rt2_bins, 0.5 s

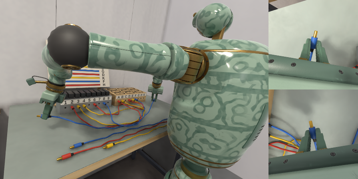R 450 -172 89, 15 -22 -96, -84 -54 0, 15. L 456 544 90, 13 23 -97, 87 -48 0, 15. Base. Camera -158 632 378, 71 -67 -23, -65 -74 15

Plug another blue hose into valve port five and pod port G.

0 160 129 136 126 128 194 255 159 70 136 130 127 57 255 128 128 128
